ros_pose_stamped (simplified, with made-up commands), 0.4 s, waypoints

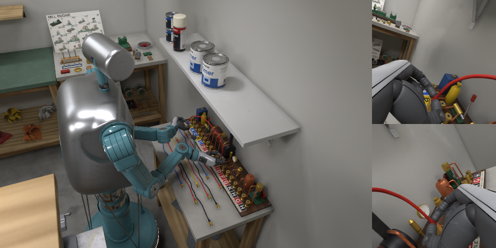R 575 -129 73, 95 15 -27, 15 -99 -3, 0, tips 17 35 106, 19 56 108, 7 45 63. L 487 121 117, 91 0 -42, 0 -100 0, 0, tips 17 -35 106, 19 -55 108, 7 -44 63. Base. Camera -4 -961 1131, 31 70 -65, 93 -38 3
right_pose: {position: {x: 0.5754, y: -0.1292, z: 0.0735}, orientation: {x: -0.794, y: -0.050, z: -0.604, w: 0.054}}
right_gripper: {position: 0.0000}
right_thumb: {thumb_x: 0.0174, thumb_y: 0.0353, thumb_z: 0.1064}
right_index: {index_x: 0.0186, index_y: 0.0556, index_z: 0.1076}
right_middle: {middle_x: 0.0065, middle_y: 0.0446, middle_z: 0.0632}
left_pose: {position: {x: 0.4872, y: 0.1206, z: 0.1166}, orientation: {x: -0.843, y: 0.001, z: -0.538, w: 0.002}}
left_gripper: {position: 0.0000}
left_thumb: {thumb_x: 0.0174, thumb_y: -0.0352, thumb_z: 0.1064}
left_index: {index_x: 0.0191, index_y: -0.0555, index_z: 0.1077}
left_middle: {middle_x: 0.0067, middle_y: -0.0445, middle_z: 0.0635}
base: {forward: 0.0000, left: 0.0000, turn_left: 0.000}

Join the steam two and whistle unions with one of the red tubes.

right_pose: {position: {x: 0.5748, y: -0.1289, z: 0.0642}, orientation: {x: -0.787, y: -0.049, z: -0.612, w: 0.058}}
right_thumb: {thumb_x: 0.0177, thumb_y: 0.0386, thumb_z: 0.1054}
right_index: {index_x: 0.0191, index_y: 0.0514, index_z: 0.1047}
right_middle: {middle_x: 0.0065, middle_y: 0.0446, middle_z: 0.0640}
left_pose: {position: {x: 0.4872, y: 0.1206, z: 0.1167}, orientation: {x: -0.843, y: 0.001, z: -0.538, w: 0.002}}
left_gripper: {position: 0.0003}
left_thumb: {thumb_x: 0.0181, thumb_y: -0.0391, thumb_z: 0.1051}
left_index: {index_x: 0.0197, index_y: -0.0512, index_z: 0.1057}
left_middle: {middle_x: 0.0066, middle_y: -0.0444, middle_z: 0.0636}
base: {forward: -0.0001, left: -0.0002, turn_left: 0.000}
